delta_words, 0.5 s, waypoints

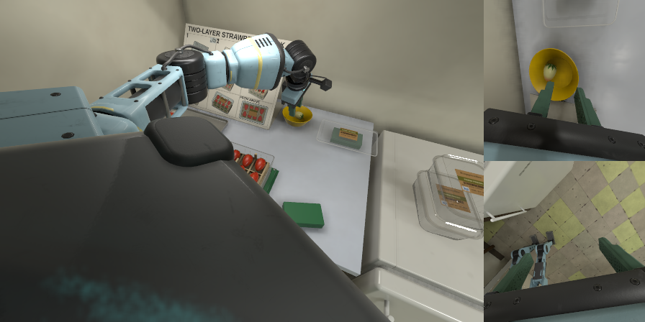R 426 326 -225, 0 100 0, 60 0 -80, 110. L 191 440 620, 19 94 28, -56 33 -76, 36. Base. Head 53 50. Camera 526, 0 76 65, 100 0 0

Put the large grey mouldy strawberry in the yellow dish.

R right 0 tipaway 0 L left 118 up 9 near 39 tipnear 8 ccw 22 tipright 3 open 6 B500500499
